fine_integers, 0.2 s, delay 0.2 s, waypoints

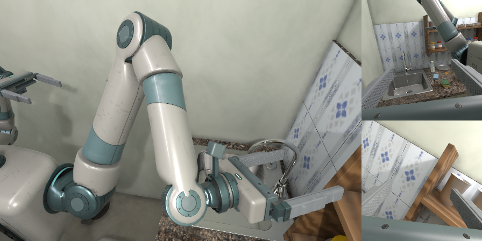R 111 -747 593, 44 -90 -7, -83 -43 34, 128. L 386 93 521, -19 -98 -7, -98 18 7, 128. Camera -175 -542 949, 74 13 -66, 17 -98 0
11120,-74661,59322,16735,-6746,12502,12800,38593,9335,52126,11539,-12991,9890,12800

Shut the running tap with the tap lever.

11613,-74574,58322,16735,-6746,12502,8629,39172,8929,51626,12037,-13125,10026,6739
